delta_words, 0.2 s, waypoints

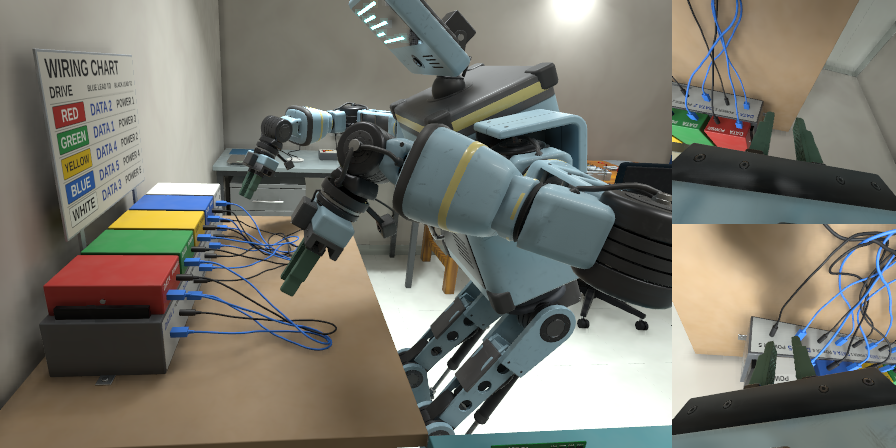R -245 357 1230, -39 87 -31, 63 0 -78, 23. L -51 285 555, -49 87 -6, 10 -1 -99, 28. Base. Camera 1288, 2 34 94, 100 -5 0

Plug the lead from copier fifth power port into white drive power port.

R right 16 up 5 away 7 ccw 19 L right 0
